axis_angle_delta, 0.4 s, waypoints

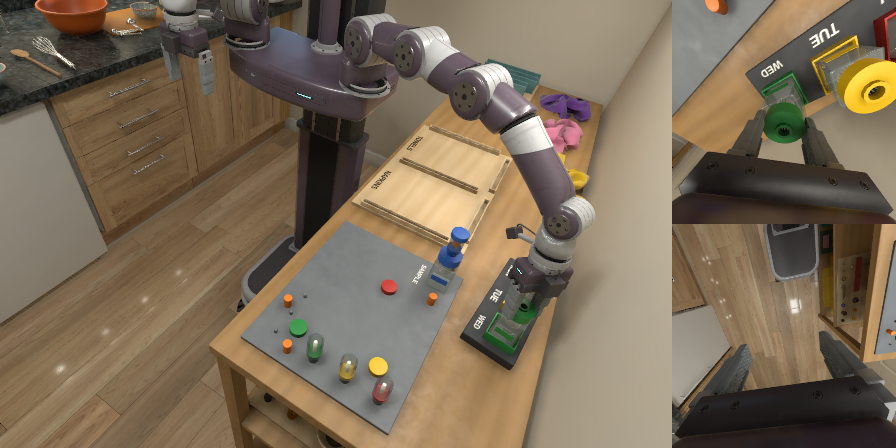R 326 -127 1196, 0 0 -100, 0 100 0, 94. L 315 731 993, 12 10 -99, -66 75 -1, 51. Base. Camera 940 590 1641, -65 -31 -69, -52 85 10

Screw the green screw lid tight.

right position: 0.0 0.0 0.0
left position: 0.0 -0.1 0.0; rotation: 0.02 -0.01 -1.00 24.5; gripper: 4.6
base: 0.0 0.0 0.0
